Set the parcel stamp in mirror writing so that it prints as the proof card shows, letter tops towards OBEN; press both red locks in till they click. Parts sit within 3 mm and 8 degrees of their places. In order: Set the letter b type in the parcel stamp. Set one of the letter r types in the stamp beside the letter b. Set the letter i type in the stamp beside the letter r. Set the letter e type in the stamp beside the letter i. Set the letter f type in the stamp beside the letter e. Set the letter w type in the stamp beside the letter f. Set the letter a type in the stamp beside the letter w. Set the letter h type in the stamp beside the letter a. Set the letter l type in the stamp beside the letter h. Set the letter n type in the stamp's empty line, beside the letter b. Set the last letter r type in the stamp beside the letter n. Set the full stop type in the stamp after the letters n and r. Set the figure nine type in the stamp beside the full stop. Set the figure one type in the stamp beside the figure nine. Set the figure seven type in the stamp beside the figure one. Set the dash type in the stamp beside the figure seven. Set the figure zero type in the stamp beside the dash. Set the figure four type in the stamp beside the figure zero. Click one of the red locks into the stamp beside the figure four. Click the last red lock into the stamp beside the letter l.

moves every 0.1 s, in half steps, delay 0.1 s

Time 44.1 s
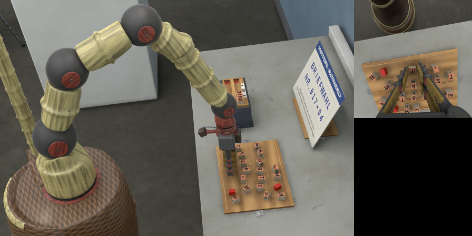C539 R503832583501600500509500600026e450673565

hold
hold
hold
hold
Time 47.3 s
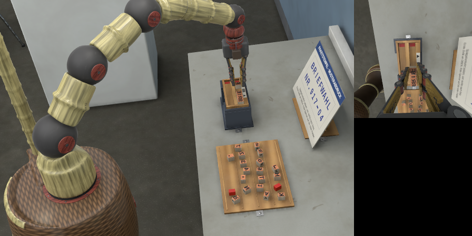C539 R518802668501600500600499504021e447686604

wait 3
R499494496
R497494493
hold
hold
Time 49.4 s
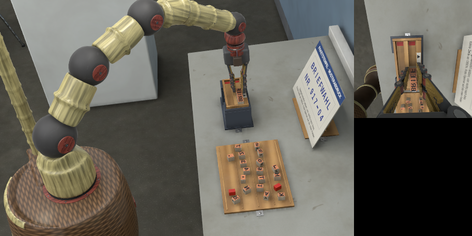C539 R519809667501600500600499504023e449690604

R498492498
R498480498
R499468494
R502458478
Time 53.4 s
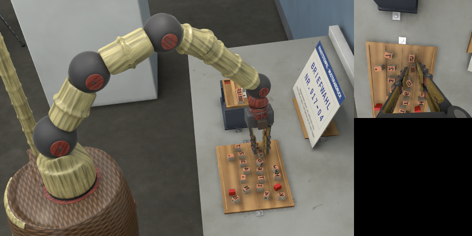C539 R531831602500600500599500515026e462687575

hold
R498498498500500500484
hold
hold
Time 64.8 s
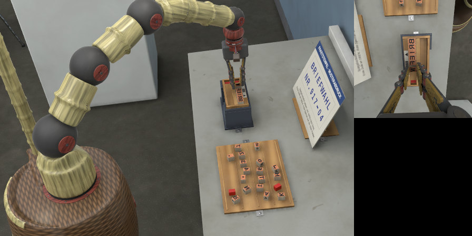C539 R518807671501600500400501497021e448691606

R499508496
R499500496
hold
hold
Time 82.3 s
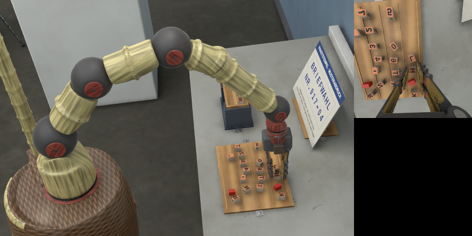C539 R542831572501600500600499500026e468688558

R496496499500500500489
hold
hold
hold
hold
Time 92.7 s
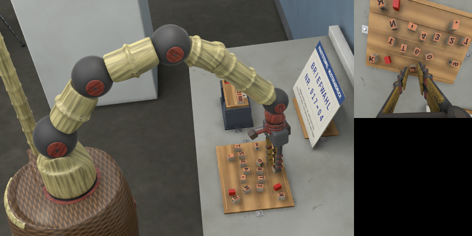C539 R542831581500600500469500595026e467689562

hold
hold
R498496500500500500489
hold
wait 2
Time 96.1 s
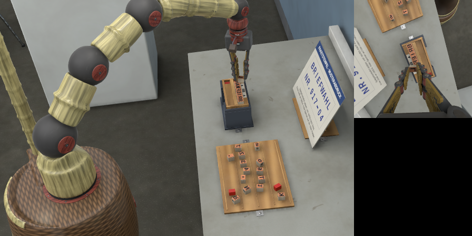C539 R520795673501600499402501522021e448688606

R483518562502462500500
R490522541502468500500
R493522523502474498500
R494516507
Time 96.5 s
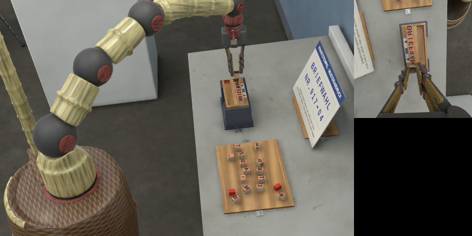C539 R518800683500600500400500499021e448695612

R496510501
R498502498
R498500498500500500500
hold
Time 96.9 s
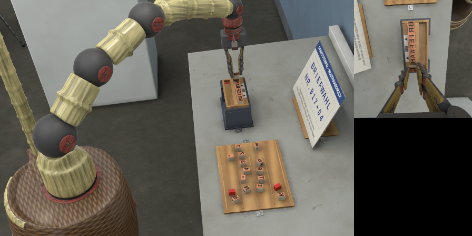C539 R518802684501600500400501497021e448696612

hold
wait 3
R499494494
hold
hold
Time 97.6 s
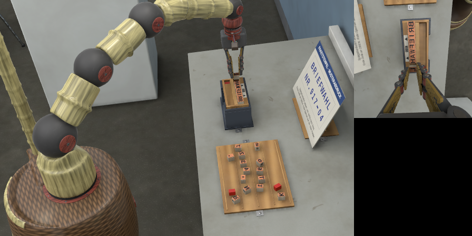C539 R518802683501600500400501497021e448696612

R497496495
hold
hold
R497506495
R497518495500498500500
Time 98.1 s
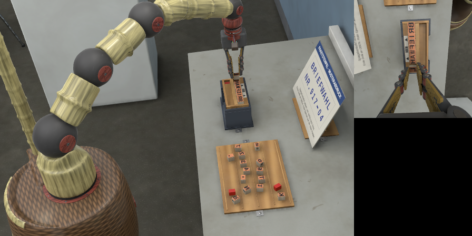C539 R518802683501600500400501497021e448696612

R497526495
R498524498
R497516495
R497510493
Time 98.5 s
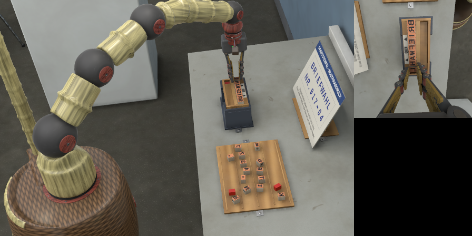C539 R518808683501600500400500496021e448699613

R499500494
hold
hold
hold
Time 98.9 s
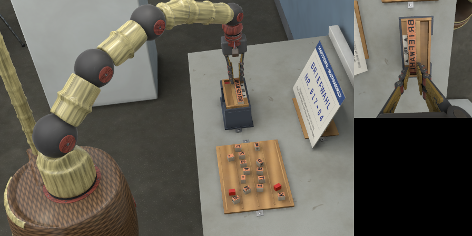C539 R518808683501600500400501496021e449699613

hold
R499496496500500500510
R499496496500500500505
hold
R498496498
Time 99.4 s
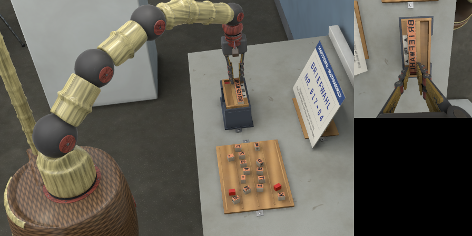C539 R518809682500600500400500496026e449699613

R498494498
R498482498
R497470493502502498500
R497464473502516498500
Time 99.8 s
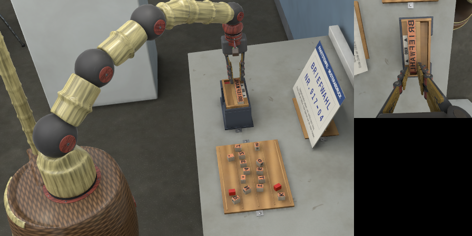C539 R518806682501600500400501497026e448697612

R497468444500532500500
R497474418500550502500
R496480399500562502500
R495490385500568502500
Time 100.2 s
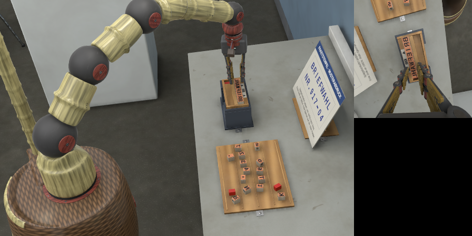C539 R518802668501600501404501528026e447686604

R495494376498568500500
R493500374498568500500
R493502374498568502500
R494506372500568502500
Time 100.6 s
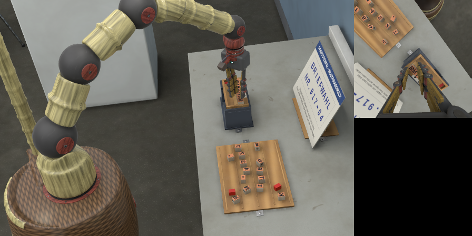C539 R517802643501600500428500569026e445675591

R496508372500568502500
R496510372498568500500
R495512374498570500500
R493516376498570502500
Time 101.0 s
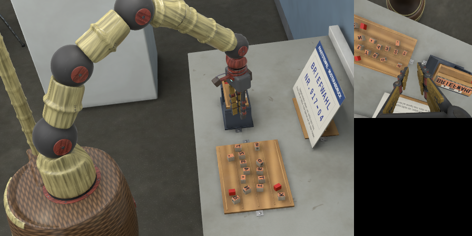C539 R516805618501600501469500595026e445668578

R495518376500568502500
R495520374498568500500
R495522374498568500500
R493526376498568500500
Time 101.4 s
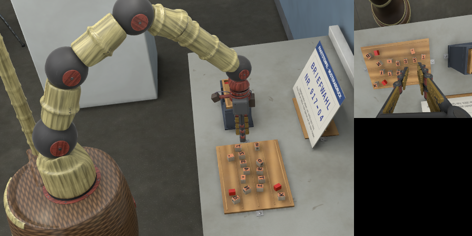C539 R516810593500600500517499599026e446666566

R494528380498568500500
R494532391498568500500
R495534403498568500500
R496534420498568500500
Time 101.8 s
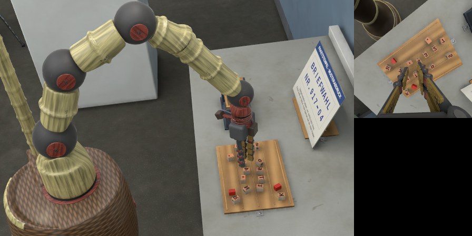C539 R515817570501600501561499579026e449667556

R496534438498566500500
R498530459498556500500
R497526475498542500500
R499518487498524500500
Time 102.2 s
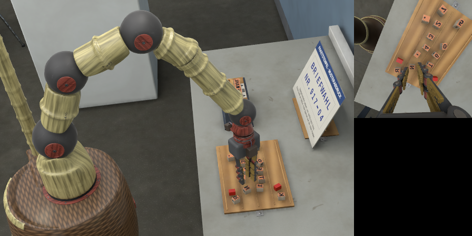C539 R515824560500600500587500549026e452671551

R497510495
hold
hold
hold
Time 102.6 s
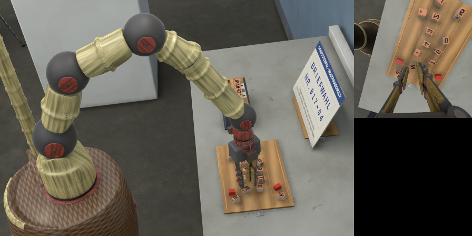C539 R515825560500600499589500545026e453672551

hold
hold
R500498502
R499498504
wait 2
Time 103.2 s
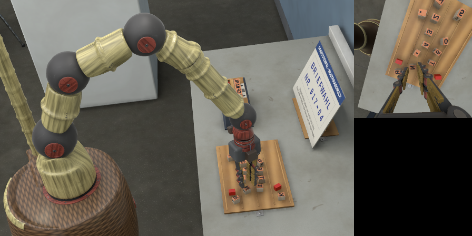C539 R515825560500600499589500545026e453672552

hold
R496510499502502498500
R496522499502504498500
R496526499500504500500
R500518500
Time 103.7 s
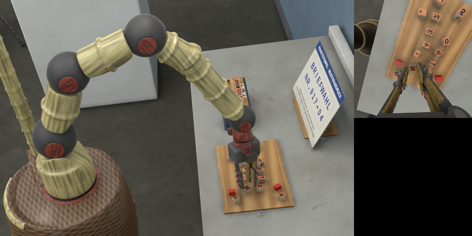C539 R515829560501600500590499544026e455674551

R498510500
R496506499
hold
hold
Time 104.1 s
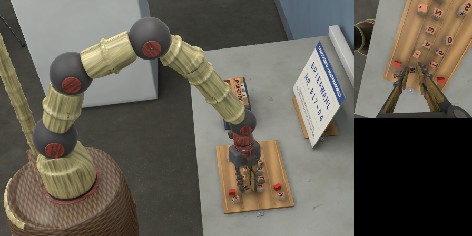C539 R515831560500600500590500544026e456676552

hold
R498496500500500500489
hold
hold
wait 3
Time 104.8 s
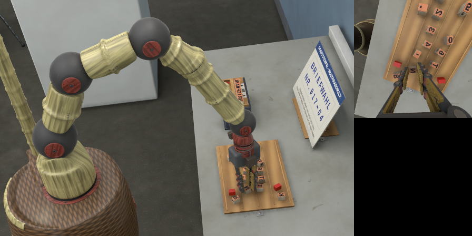C539 R515831560500600500590500544022e456676552

hold
R498498500500500498491
hold
Re518502502
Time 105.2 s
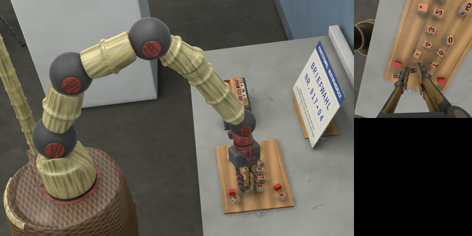C539 R515831560501600500590499544021e456675552

R498490500
R498478500
R499460504
R498444512
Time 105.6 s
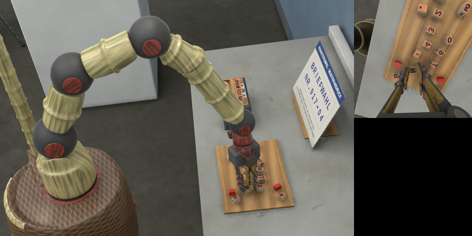C539 R515829560501600500590499544021e454672552

R497436532500502502500
R496434558500504502500
R495440585500508502500
R494444601500512500500
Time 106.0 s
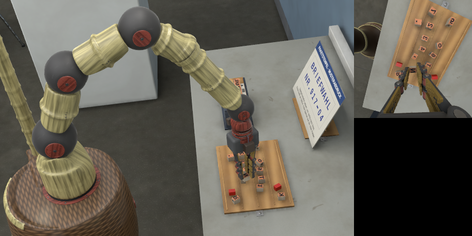C539 R514817568501600500591499542021e448666556

R493450611502514500500
R493456615502514500500
R493460615502514500500
R493464615502514500500
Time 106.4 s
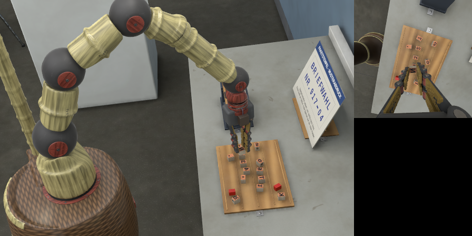C539 R513808591501600499594499533021e443663567

R494468617502514500500
R494472619502514500500
R492476619502514500500
R494478619502516498500
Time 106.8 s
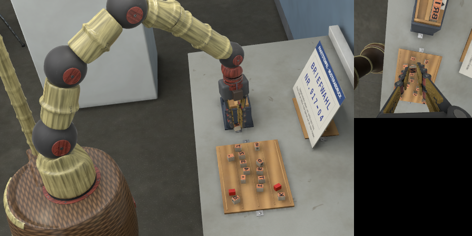C539 R512802616501600499597499523021e441665578

R493482613502516500500
R493488603502514500500
R496492589502514498500
R495498574502514498500
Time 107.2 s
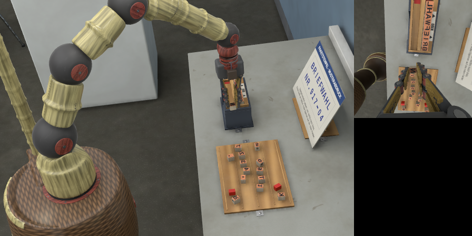C539 R510799639501600499599499513021e441669589

R496502558502512500500
R496508540502510500500
R497510524502508500500
R498508510
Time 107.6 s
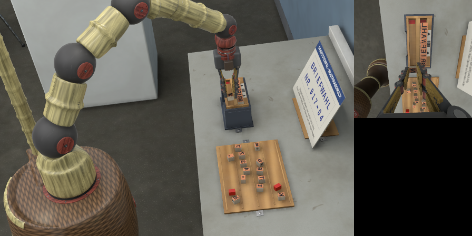C539 R510801650501600499600499504021e442673594

R500502502
R498500498
hold
hold
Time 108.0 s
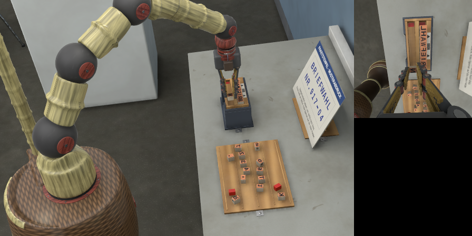C539 R510802651501600500600499503021e442674595

hold
hold
R499496496
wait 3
R499508496
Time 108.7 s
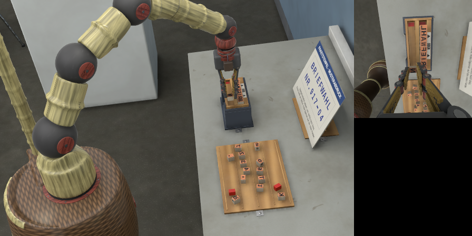C539 R510802651501600500600499503021e442674595

R499520496
R499528496
R501524496
R499516494500500498500
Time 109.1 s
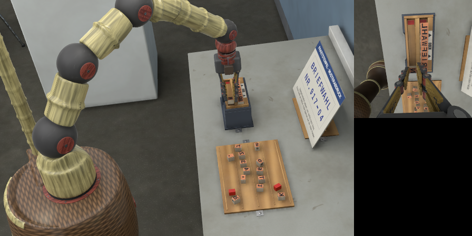C539 R510807651500600500600500503021e443677596

R499508494
hold
hold
hold
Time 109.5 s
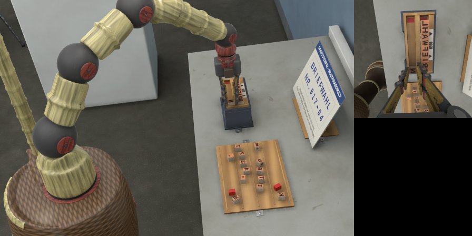C539 R510809650501600500600499503021e444677596

R498496498500500500510
R498496498500500500505
hold
hold
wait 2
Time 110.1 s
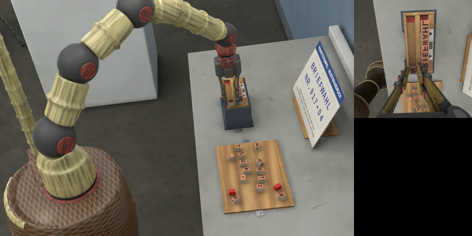C539 R510809650501600500600499503026e444677596

R499494496
R499484496
R500472492
R498468471502498500500
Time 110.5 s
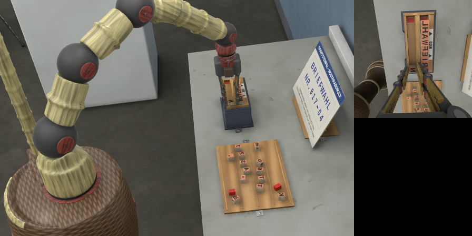C539 R510807650501600500600499503026e443676595

R496474442500494500500
R493484413500490500500
R493490396500488500500
R492498382500488502500
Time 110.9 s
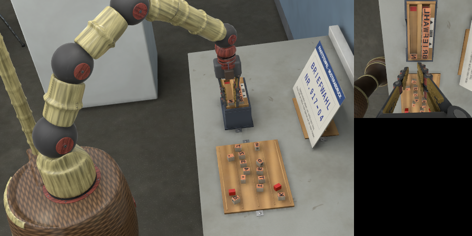C539 R509803635502600500600498509026e441669586

R493500374500488502500
R492506370500488500500
R492510370498486500500
R490514369498486500500
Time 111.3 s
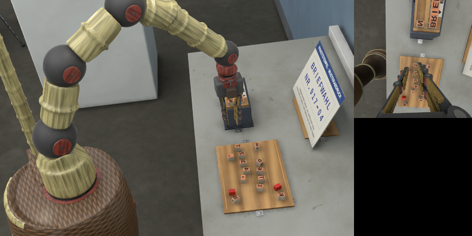C539 R508805609501600501598499518026e440663573

R492514372498486500500
R492518372498488500500
R494520372498488500500
R492528372498488502500
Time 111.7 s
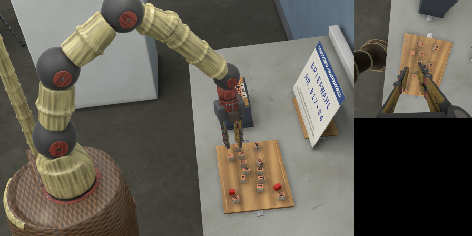C539 R507809583501600501596498527026e441661561

R491530376498486502500
R493534386498486500500
R492536398498488500500
R495536417498488500500
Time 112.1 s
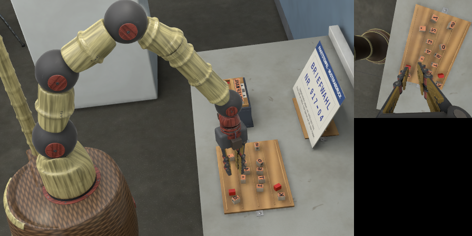C539 R505816560501600501593499536026e444662550

R494536438498488500500
R496532458498488500500
R499526475498492500500
R498518489498496500500
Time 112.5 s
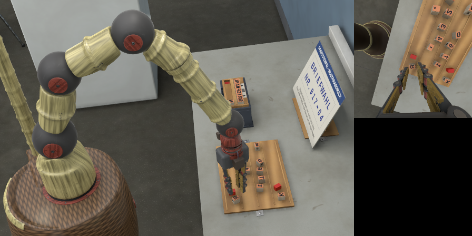C539 R505824550500600501590499543026e448666545

R496512497
R498504500
hold
hold
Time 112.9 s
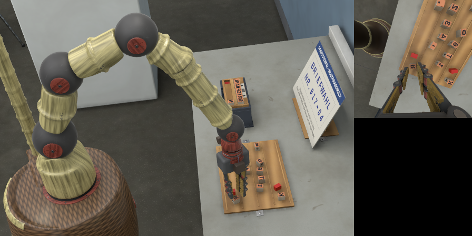C539 R505826549500600500590499544026e449668545

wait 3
R497498504
Re511498506
hold
hold
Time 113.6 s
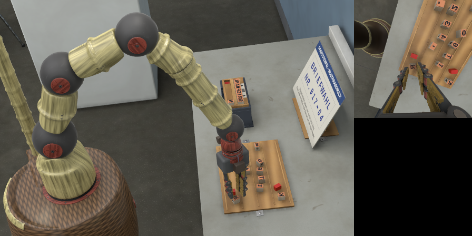C539 R505826550501600500590499543026e450668546

R498496500
hold
R498502500
R498514500
R496524499500498500500
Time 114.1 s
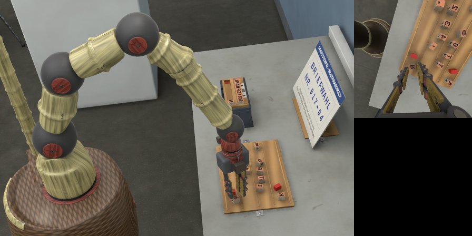C539 R505827550500600500590500544026e450668546

R498522500
R498514500
R498508500
R496504499
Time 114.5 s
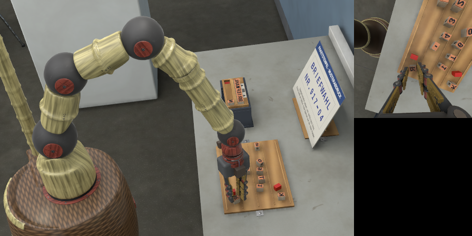C539 R505831550500600500590500544026e453671546

hold
hold
hold
R498496500498500498489
hold
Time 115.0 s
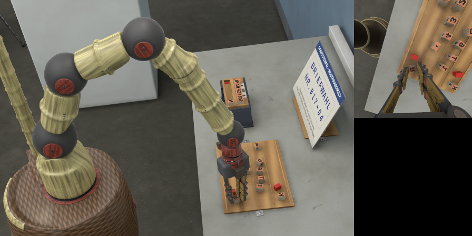C539 R505832550501600500590499544026e453671546

R498498502500500500500
R498498502
hold
hold
